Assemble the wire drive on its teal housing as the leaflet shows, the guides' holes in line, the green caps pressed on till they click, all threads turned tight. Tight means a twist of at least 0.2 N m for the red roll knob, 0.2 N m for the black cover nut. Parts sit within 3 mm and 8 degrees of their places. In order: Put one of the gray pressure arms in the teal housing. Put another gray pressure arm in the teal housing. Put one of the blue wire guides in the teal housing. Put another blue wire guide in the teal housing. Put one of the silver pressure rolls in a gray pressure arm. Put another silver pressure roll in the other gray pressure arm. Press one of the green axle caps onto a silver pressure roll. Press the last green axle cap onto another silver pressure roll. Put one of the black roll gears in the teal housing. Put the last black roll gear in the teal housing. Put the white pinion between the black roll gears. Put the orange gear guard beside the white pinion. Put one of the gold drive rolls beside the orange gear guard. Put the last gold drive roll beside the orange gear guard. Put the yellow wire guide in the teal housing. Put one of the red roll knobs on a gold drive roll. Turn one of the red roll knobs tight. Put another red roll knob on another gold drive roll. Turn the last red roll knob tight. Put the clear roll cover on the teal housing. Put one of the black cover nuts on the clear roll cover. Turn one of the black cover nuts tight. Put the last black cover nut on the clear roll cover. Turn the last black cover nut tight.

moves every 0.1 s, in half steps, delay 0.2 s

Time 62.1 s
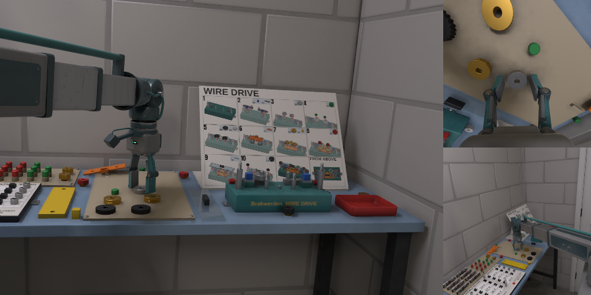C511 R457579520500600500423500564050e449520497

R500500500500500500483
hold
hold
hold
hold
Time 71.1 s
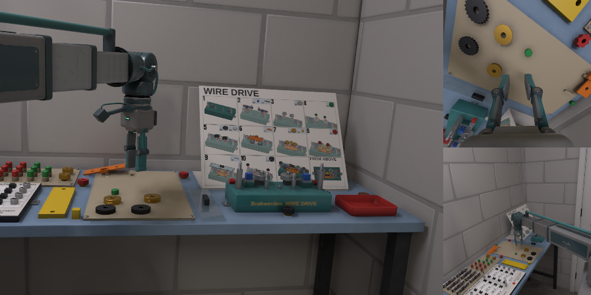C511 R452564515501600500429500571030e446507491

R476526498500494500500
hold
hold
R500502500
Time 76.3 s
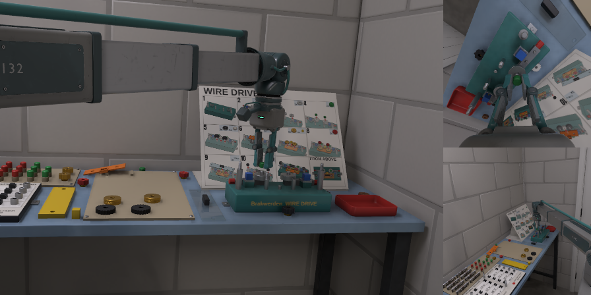C511 R531559520500600500423500564017e516503500

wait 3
R499502498
R499508498
R498512497
R499514498
R499514498
R500514500
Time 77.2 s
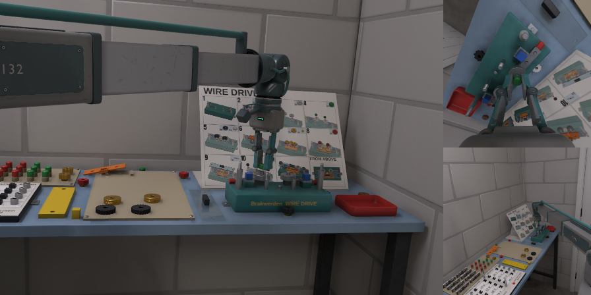C511 R531560520500600500423500564017e515504500

R500514500
R500518500
R500522500
R500524500
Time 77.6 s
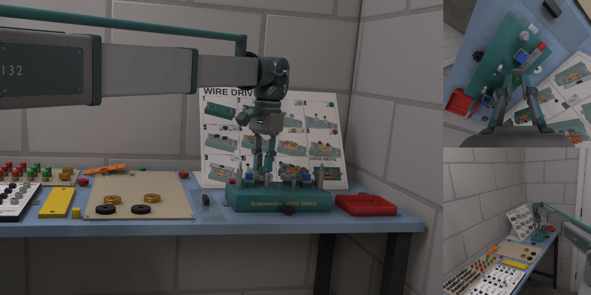C511 R531562520500600500423500564017e515505500

R500520500
R500524500
R500528500
R500532500
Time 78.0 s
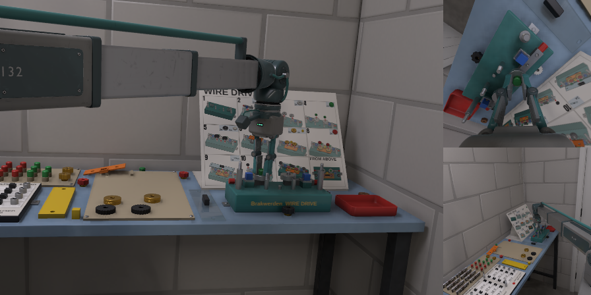C511 R531563520500600500423500564017e516507500

R500534500
R502504503500500500500
R501504502
hold
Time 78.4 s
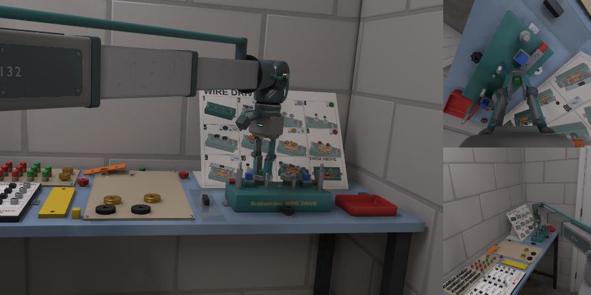C511 R531563520500600501423500564017e516507500

hold
hold
hold
R500500500
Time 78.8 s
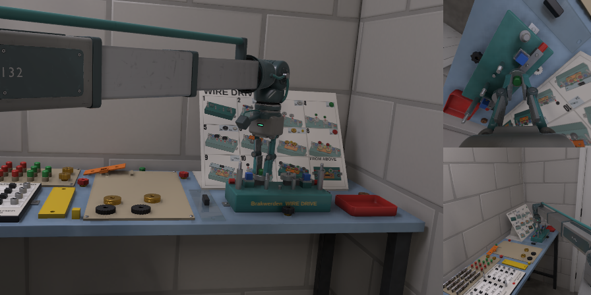C511 R531563520500600500423500564017e516507500

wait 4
R500500500500500500510
R500500500500500500507
hold
hold
hold
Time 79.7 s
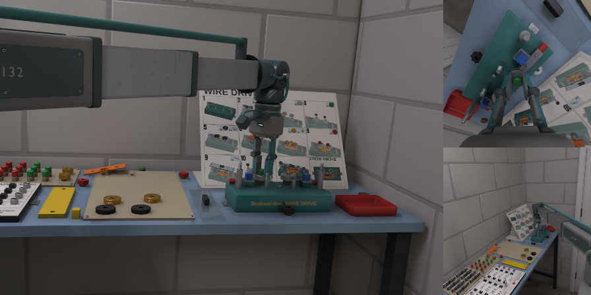C511 R531563520500600500423500564026e516507500

hold
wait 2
R500486500
R497468502500498500505
R484440509503492501500
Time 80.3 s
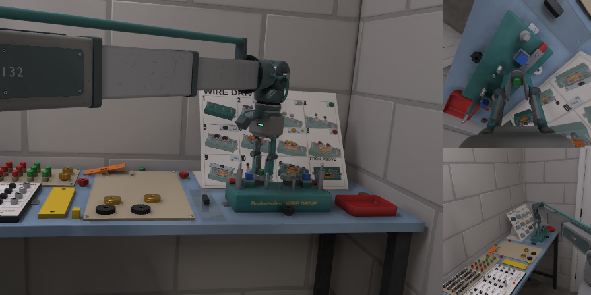C511 R531563520500600500423500564024e516507500

R465424520505482501500
R438428536510476501500
R413444550512472500500
R394470561512470500500
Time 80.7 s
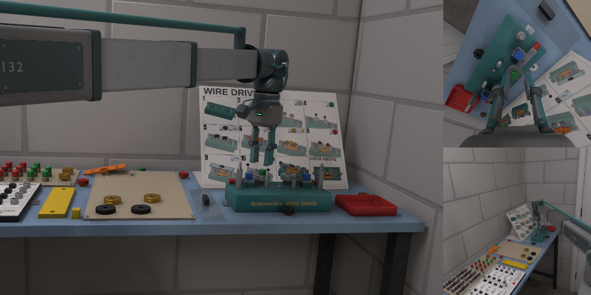C511 R529555521500600502421499561029e514499500

R389488567512470500500
R387502568512470500500
R385508569513470499500
R384510567513470499500
